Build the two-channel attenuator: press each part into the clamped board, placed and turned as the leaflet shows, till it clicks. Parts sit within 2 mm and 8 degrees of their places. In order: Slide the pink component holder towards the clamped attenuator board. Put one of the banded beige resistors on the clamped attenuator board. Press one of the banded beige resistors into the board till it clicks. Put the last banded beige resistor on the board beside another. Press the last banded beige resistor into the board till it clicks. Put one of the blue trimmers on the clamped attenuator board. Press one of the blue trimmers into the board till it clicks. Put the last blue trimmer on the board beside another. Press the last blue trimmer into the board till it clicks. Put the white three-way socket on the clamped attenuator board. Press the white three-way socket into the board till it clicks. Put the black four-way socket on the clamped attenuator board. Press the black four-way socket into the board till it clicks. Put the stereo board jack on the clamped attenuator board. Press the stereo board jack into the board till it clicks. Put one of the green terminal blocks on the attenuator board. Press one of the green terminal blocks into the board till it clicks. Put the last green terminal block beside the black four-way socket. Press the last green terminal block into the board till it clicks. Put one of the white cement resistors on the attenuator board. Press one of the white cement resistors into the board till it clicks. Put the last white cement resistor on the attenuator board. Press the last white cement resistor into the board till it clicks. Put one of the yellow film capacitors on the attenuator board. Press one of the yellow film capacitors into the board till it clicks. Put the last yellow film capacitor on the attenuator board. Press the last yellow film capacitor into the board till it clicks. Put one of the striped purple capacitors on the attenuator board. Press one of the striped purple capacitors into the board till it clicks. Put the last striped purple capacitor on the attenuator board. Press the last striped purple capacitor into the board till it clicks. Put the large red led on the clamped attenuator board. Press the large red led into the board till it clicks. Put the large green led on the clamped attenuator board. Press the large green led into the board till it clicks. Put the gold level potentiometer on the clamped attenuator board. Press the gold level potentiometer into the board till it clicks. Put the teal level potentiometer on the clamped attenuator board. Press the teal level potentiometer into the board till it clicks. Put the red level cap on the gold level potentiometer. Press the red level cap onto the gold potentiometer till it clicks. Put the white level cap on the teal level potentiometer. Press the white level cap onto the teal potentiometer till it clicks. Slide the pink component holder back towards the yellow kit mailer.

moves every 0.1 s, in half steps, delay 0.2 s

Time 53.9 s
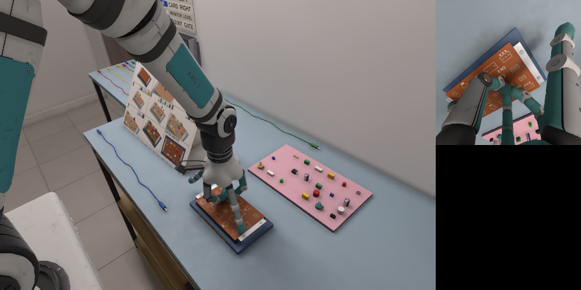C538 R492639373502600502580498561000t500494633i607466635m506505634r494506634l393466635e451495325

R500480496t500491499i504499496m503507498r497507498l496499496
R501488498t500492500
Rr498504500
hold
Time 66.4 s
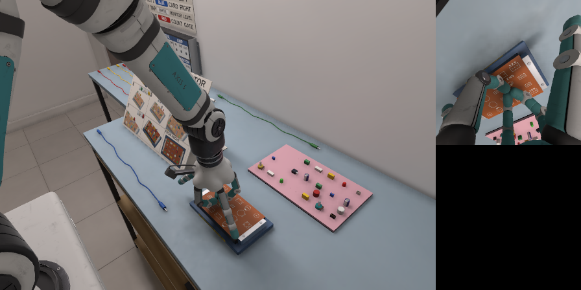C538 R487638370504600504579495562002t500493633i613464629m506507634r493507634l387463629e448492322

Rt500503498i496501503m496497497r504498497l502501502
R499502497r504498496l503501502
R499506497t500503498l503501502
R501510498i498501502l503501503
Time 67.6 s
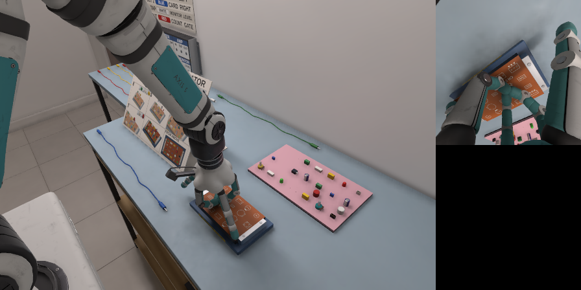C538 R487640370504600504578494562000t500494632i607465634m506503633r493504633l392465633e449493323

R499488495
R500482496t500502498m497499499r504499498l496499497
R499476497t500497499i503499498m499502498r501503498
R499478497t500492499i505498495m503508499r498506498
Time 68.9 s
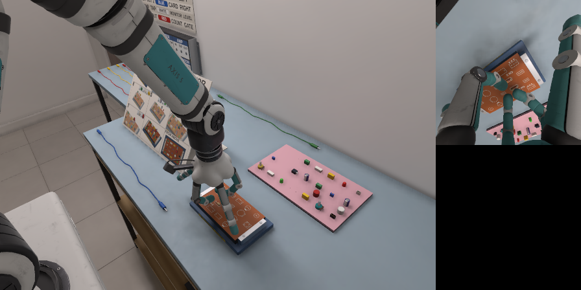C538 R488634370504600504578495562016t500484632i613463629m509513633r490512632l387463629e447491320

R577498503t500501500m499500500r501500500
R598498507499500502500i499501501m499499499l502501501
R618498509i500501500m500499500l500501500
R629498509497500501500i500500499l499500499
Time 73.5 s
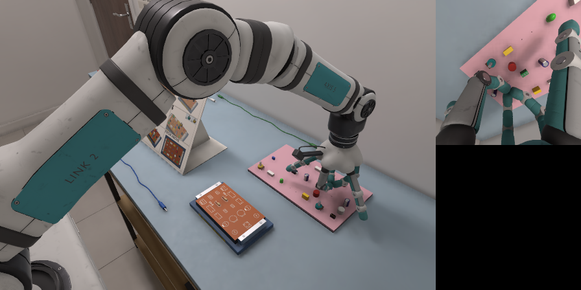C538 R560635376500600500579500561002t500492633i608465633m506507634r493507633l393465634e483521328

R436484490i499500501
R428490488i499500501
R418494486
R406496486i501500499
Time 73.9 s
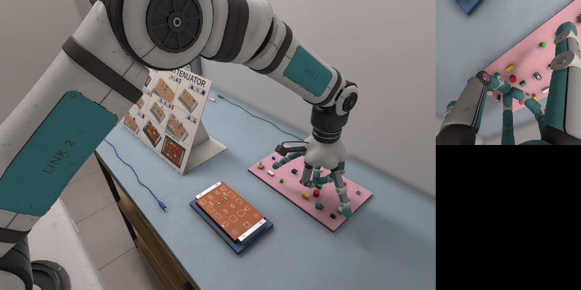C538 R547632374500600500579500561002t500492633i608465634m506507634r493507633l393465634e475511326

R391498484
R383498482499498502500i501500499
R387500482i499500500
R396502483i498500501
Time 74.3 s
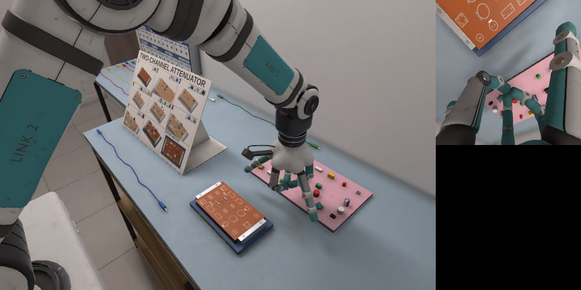C538 R525631371501600500579500561002t500492633i608465634m506507634r493507633l393465634e463500323

R411506485
R428510488501498503500
R450516491
R466520494
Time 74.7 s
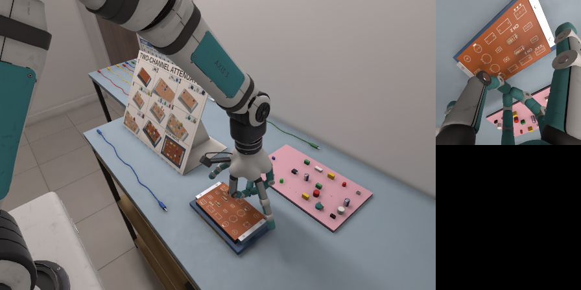C538 R503632368500600500578500562002t500492633i606465635m506507634r493507633l393465634e453494321

R481520496
R493516496
hold
hold
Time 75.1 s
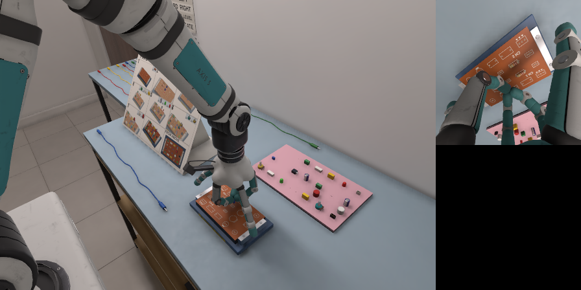C538 R497637367499600500578501563002t500492633i606465635m506507634r493507633l393465634e453495322

hold
R501500498
R501502498
R499504497
R499504497
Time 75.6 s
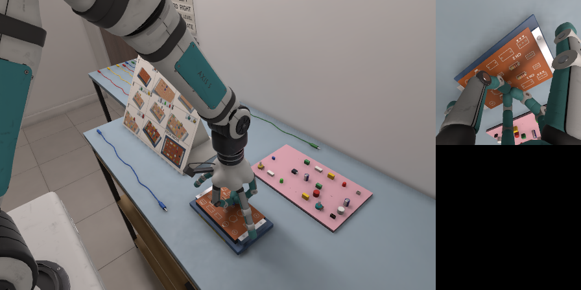C538 R497638367499600500578501563002t500492633i606465635m506507634r493507633l393465634e454495323

R499504497
R499504497
Rt500501499
hold
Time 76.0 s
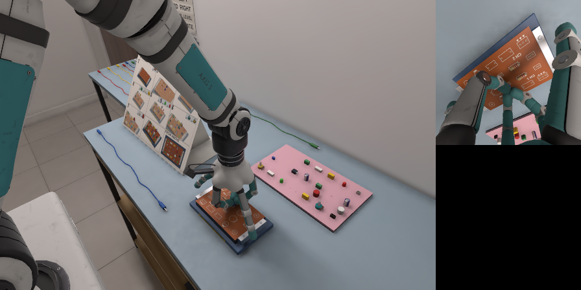C538 R497639367499600500578501563003t500492633i606465635m506507633r493507633l393465634e454495323

hold
R498500496
R498496496
hold
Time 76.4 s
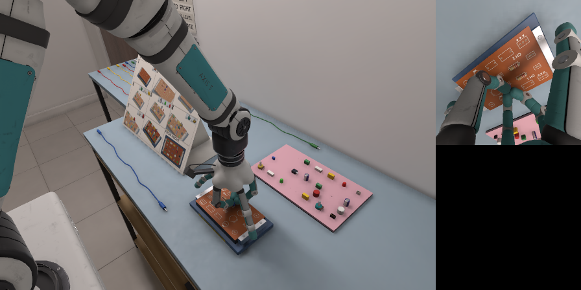C538 R497639368499600500578501563003t500492632i606465635m506507633r493507633l393465634e454495323

R499496497501500498500
hold
hold
hold
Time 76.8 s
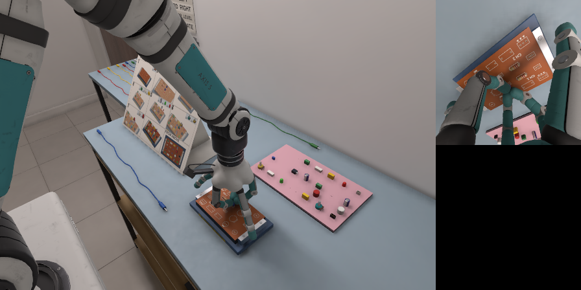C538 R497638367500600500578500563003t500492633i606465635m506507633r493507633l393465634e454495323

R499498497501500498500
R498500499
R498502499
R499502497
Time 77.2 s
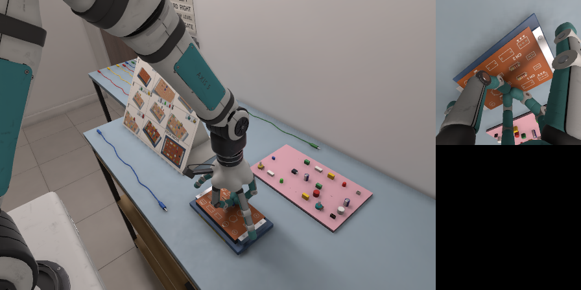C538 R497638367501600500578499563003t500492633i606465635m506507633r493507633l393465634e453495322

R499502497
hold
hold
hold
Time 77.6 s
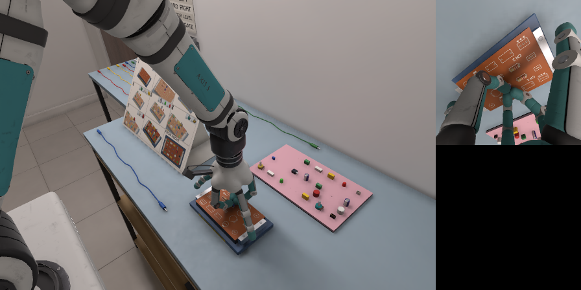C538 R497639367501600500578499563003t500492633i606465635m506507633r493507633l393465634e454495323

Rm499499499r501500499
Rt500500499m500499500r500499500
Rt500499500m500501500r500501500
Rm501501500r499501500
Rt500497501i501500499m501502500r499502500l499500499
Rt500495500i504499497m502504499r498504499l497499497
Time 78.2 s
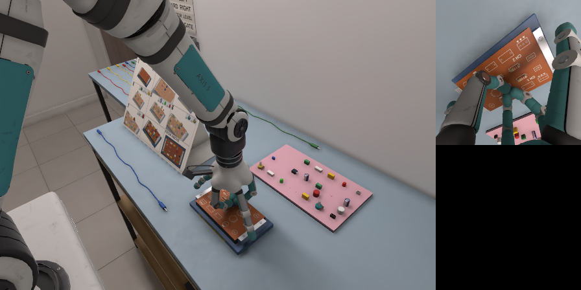C538 R497639367501600500578499563003t500491632i606465635m507507633r493507633l393465634e454495323

Ri505499496m501504499r499503500l496498496
Ri505499496l495498496
Ri503499497
Ri502499498
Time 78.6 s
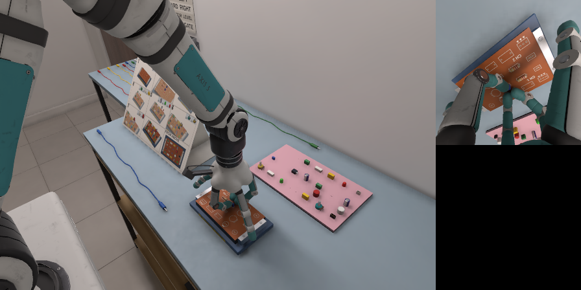C538 R497639367501600500578499563011t500487632i610464632m508511632r491511632l390464632e454495323

R499496497r501501500
R500492496i501500499
R500490496
R499490497
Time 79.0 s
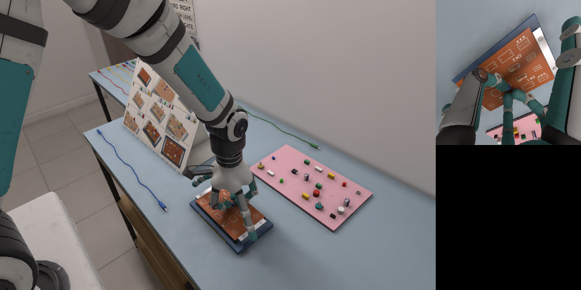C538 R497639367501600500578499563012t500486632i612464630m509512632r492511633l387463629e453495322

R499492497
R499494497
hold
hold
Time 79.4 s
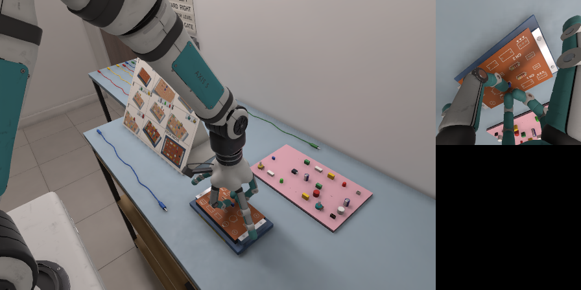C538 R497637367501600500578499563012t500486632i612464629m509512632r492512633l388463629e453494322

Rt500503500m498497500r502497500
Rt500505500m497496500r503496500
R499500497r503495500
Rt500505500m497496500r503495500
Rt500505500m496496500r504495501
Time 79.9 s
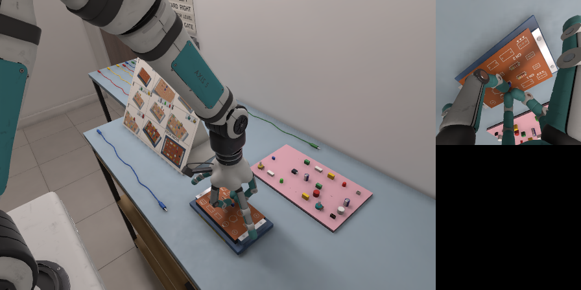C538 R497637367501600500578499563005t500490632i612464629m507509633r493509633l388463629e453494322

Rt500505500m495495501r505495501
Rt500501499m497499498r503498497
Rt500502498i499500501m496498497r504497497l501501501
R499500497t500503498i498500502m496498496r504497497l502501502
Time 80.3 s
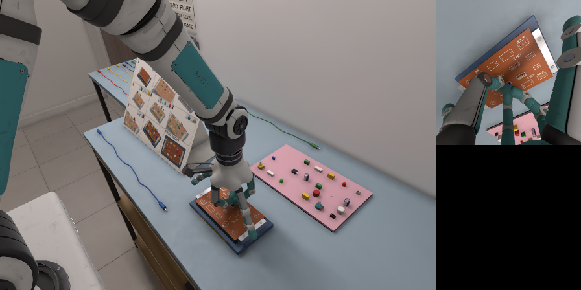C538 R496637367501600500578499563000t500493633i612464629m507506635r494505635l388463630e453494322

R499504497l502501502
R499510497i497501503m497498498l502501502
R501514498i496501503
R499516497i496502504
R498522496t500502498
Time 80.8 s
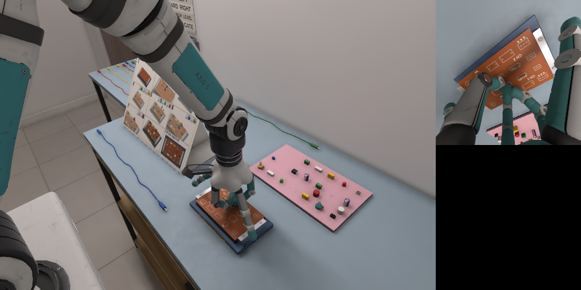C538 R497638367501600501578499563000t500494633i610464631m507505634r494504635l390464632e453495323

R496522495m497499498
R496520495
R496514495
R496504495
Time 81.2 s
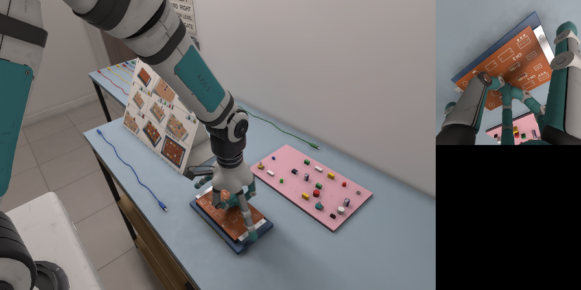C538 R497639367501600501578498563000t500493632i607466634m507504632r494503633l391465632e454495323

R496494495m496499500
R497484498t500503499m496499499r504498500
R498478499t500502499i501499499m496500498r503499499
R499476497t500497499i503499497m499503498r501502498l499499499
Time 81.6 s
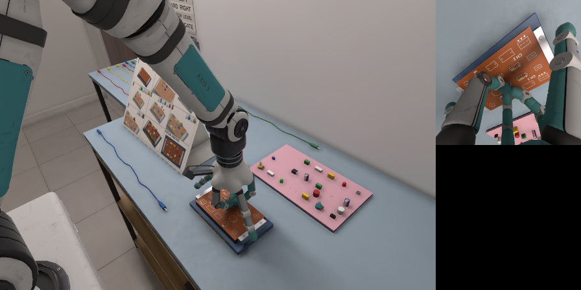C538 R497638367501600500578499563000t500493633i607466635m507505634r494505635l391465632e453494322

R499478495t500492499i505498495m502506498r497508499l497499497
R499484497t500491500i505498495m503507499r496509500
R501490498r497507498
Rt500497500r498503498l497499497
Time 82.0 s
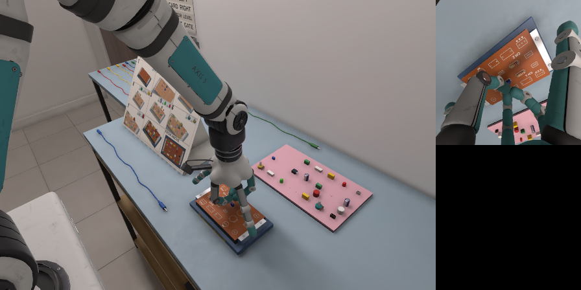C538 R496634367501600500578499563007t500489632i610464632m508509632r493508634l390464632e451492320

R499498497i501500499
hold
hold
R508498510
R517498522
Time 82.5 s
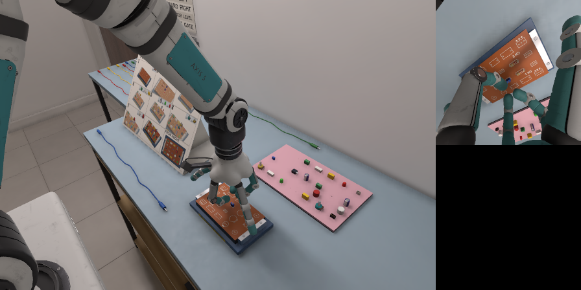C538 R496633367501600500578499563016t500484633i612464629m510513633r491513633l389464631e451492320

R527500537
R535500551m499500500l498499498
R548498568t500501499i499500501m499499499r501499499l500500499
R557498580t500501500i501500500m499499500r501499500l498499498
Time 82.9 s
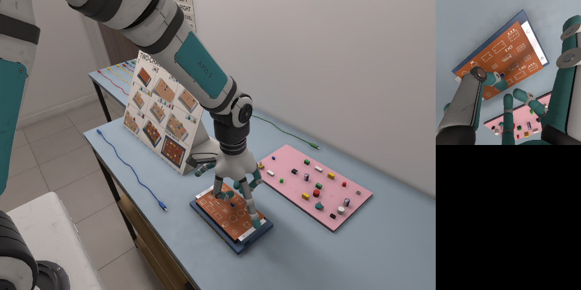C538 R501633374501600500578499563016t500484633i613464629m510513633r490513633l389464631e454496325

R564498589t500501499i499500501m499499499r501499499l500500499
R568498593500502500500i497501503l500500499
R565500591t500500501i499500500m500500501r500500501l497499497
R560502584t500500501i501500499m500500501r500500501l496499496
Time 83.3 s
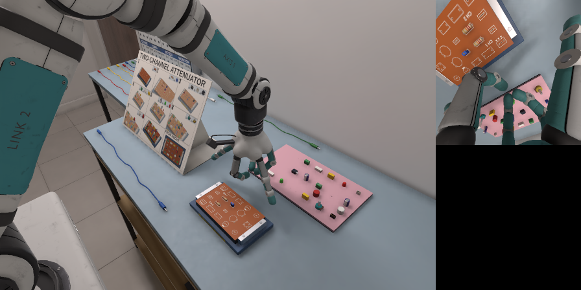C538 R514633393500600500578500562014t500485632i612464629m509512632r491512632l390464632e463507336

R550504569l494498494
R541508557l496499496
R532514544l498499498
R526518534
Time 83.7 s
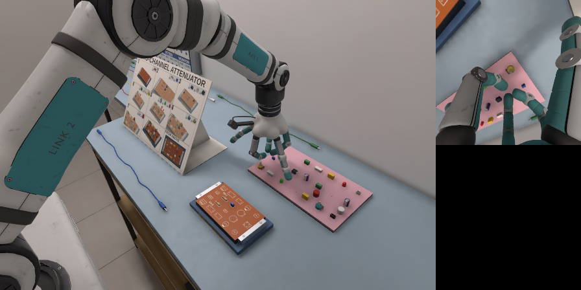C538 R527634410500600499579501562014t500485633i613464629m509512633r491512633l390464632e469522345

R516518521
R507516509l496499496
R502508501
R499502497502500501500
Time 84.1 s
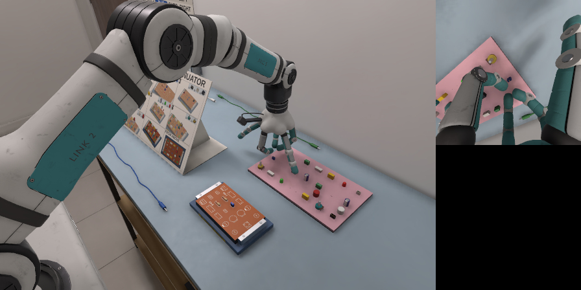C538 R531639417500600499579500562014t500485633i613464629m509512633r491512633l390464632e472530348

hold
hold
R499506497
R499516497
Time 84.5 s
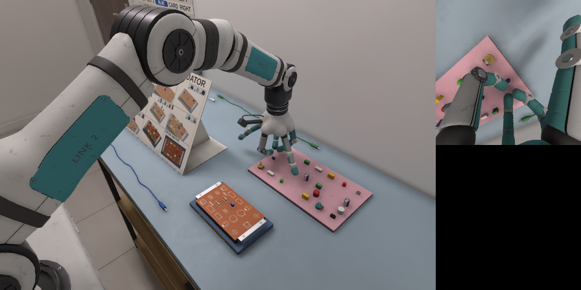C538 R531639418500600500579500562014t500485633i613464629m509512633r491512633l389464631e472530348

R499522497
R499520497
R499514497
R499508497
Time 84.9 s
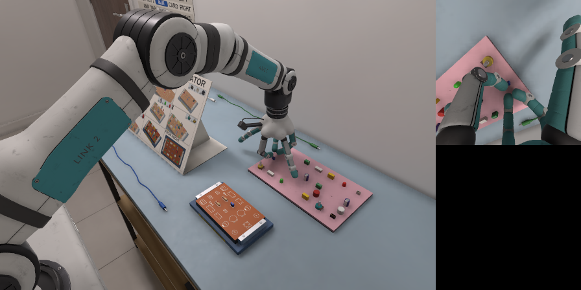C538 R531643418500600500579500562014t500485633i613464629m509512633r491512633l389464631e473532349

hold
hold
R499498497t500502500m499498500r501498500l498499498
Rt500505500m497496500r503496500
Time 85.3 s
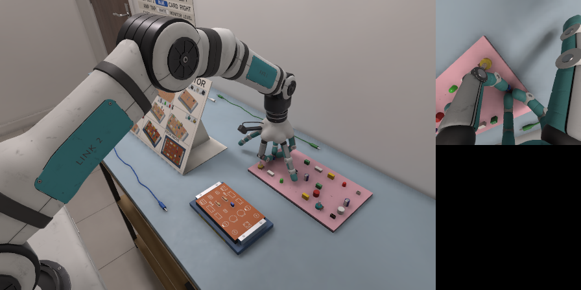C538 R531645417500600500579500562014t500485633i613464629m509512633r491512633l389464631e473533350

Rt500505500m497496500r503496500
Rt500505500m497495500r503496500
Rt500505500m496495500r504495500
Rt500505500m495495501r504495501
Rt500501499m498499498r502499498
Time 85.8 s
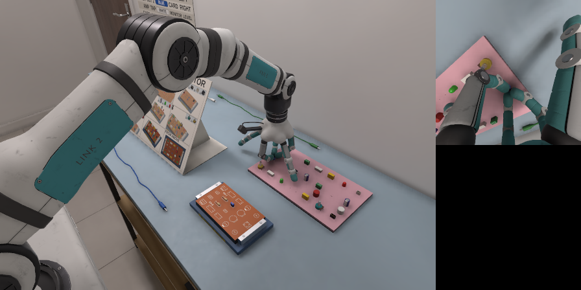C538 R531645417500600500579500562004t500491633i613464629m507508634r493508634l389464631e473533350

Ri497501503m498499496r502499496l500500499
Rt500501497r502499496l501500501
Ri496501504
Ri496501503
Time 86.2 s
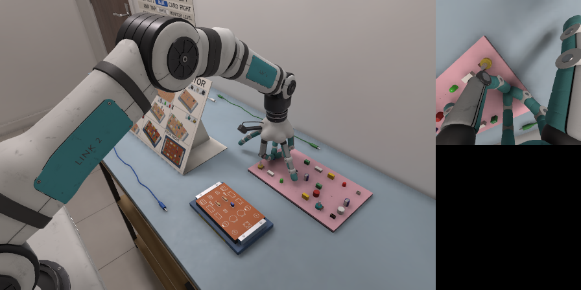C538 R531645418500600500579500562003t500491633i612464630m507507634r493507633l390464632e473533350

R499496497t500501499i496501503
R499482497i498500501
R499466495i499500501l501501500
R493458489
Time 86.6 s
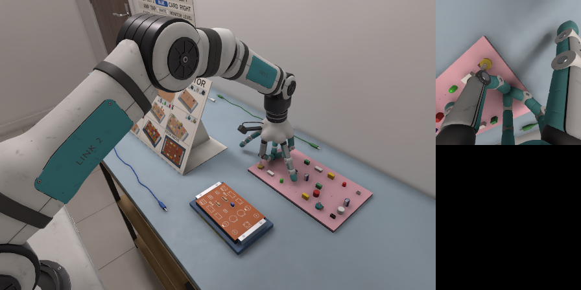C538 R531645417500600500579500562003t500491632i607465634m507507633r493507633l390464632e473532349

R488458481
R481462473l502501502
R476468462l501500501
R467474453
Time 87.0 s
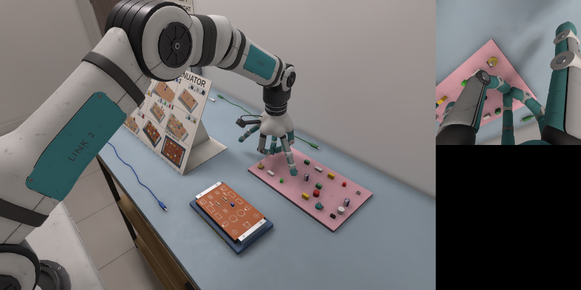C538 R529637415500600500579500562003t500491632i607465635m507507633r493507633l392465633e470524346

R463480445l501500501
R456488437
R448492427
R436494411
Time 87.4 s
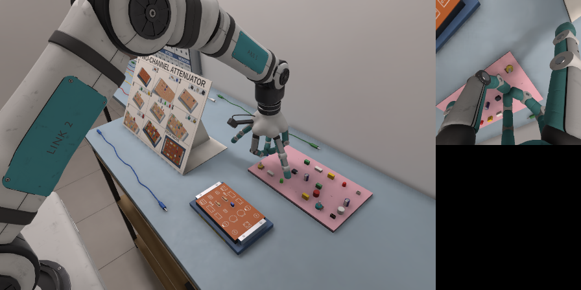C538 R522632404500600501579500562003t500491632i606465635m507507633r493507633l393465634e465511339

R427498399
R425500395
R429500400
R437504414
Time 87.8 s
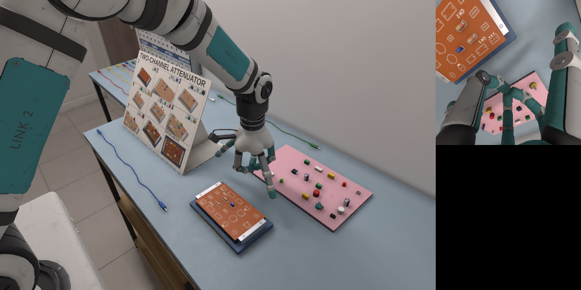C538 R507631385500600501579499562003t500491632i606465635m507507633r493507633l393465634e456498327

R448510427
R463516445
R476520462499498502500
R488520481
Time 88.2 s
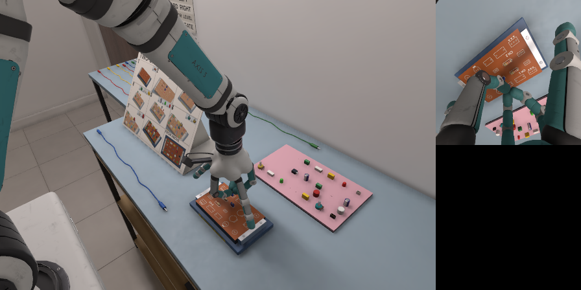C538 R494633367500600501579499562003t500491632i606465635m507507633r493507633l393465634e450492319

R495518492
R498510496
R499502497
hold
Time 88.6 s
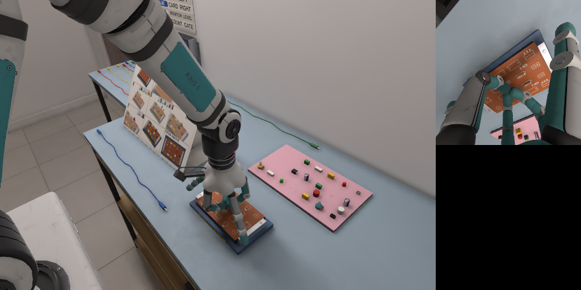C538 R492638364499600500578500563003t500491632i606465635m507507633r493507633l393465634e451493320

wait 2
R501500498
R501502498
R501504498
R499504497
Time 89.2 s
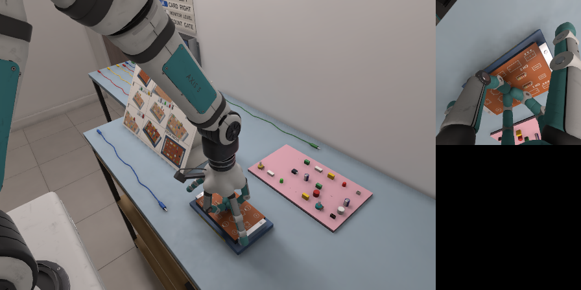C538 R492638364499600500578500563003t500491632i606465635m507507633r493507633l393465634e451493321

R499504497
hold
hold
hold
